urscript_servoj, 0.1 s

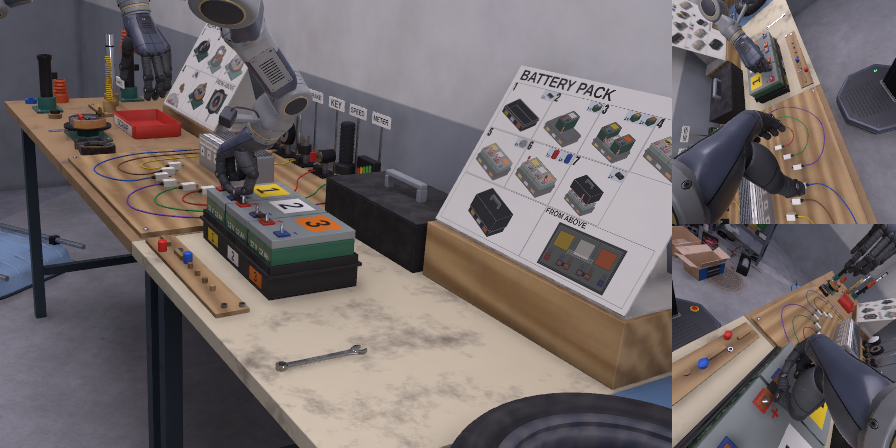R joints 25 81 -125 62 -35 49 84, 485 -79 104, 0 0 -100, -24 97 0, 0, tips 17 35 106, 19 55 108, 7 44 66, -10 41 59, -21 41 53. L joints 68 68 -80 99 85 -88 -47, 420 270 251, -7 25 -97, -25 93 26, 85, tips 15 3 124, 21 -97 125, 4 -97 125, -12 -98 122, -27 -94 107. Torso joints 684. Base. Camera -91 -1344 534, 50 80 -32, 86 -51 6
servoj([0.4379, 1.4074, -2.1790, 1.0893, -0.6087, 0.8513, 1.4633]) # right
rq_move(255) # right
set_thumb([0.017, 0.035, 0.106]) # right
set_index([0.019, 0.055, 0.108]) # right
set_middle([0.007, 0.044, 0.066]) # right
set_ring([-0.010, 0.041, 0.059]) # right
set_little([-0.021, 0.041, 0.053]) # right
servoj([1.1903, 1.1845, -1.3928, 1.7287, 1.4914, -1.5323, -0.8227]) # left
rq_move(30) # left
set_thumb([0.015, 0.003, 0.124]) # left
set_index([0.021, -0.097, 0.125]) # left
set_middle([0.004, -0.097, 0.125]) # left
set_ring([-0.012, -0.098, 0.122]) # left
set_little([-0.027, -0.094, 0.107]) # left
set_torso([0.684])
set_base([0.000, 0.000, 0.0000])

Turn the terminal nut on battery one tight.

servoj([0.5147, 1.4765, -2.2846, 1.3095, -0.5842, 0.4619, 1.8040]) # right
set_thumb([0.018, 0.040, 0.104]) # right
set_index([0.020, 0.049, 0.105]) # right
set_middle([0.007, 0.044, 0.064]) # right
set_ring([-0.010, 0.042, 0.057]) # right
set_little([-0.021, 0.041, 0.052]) # right
rq_move(29) # left
set_little([-0.028, -0.097, 0.106]) # left
set_base([0.000, 0.000, -0.0001])
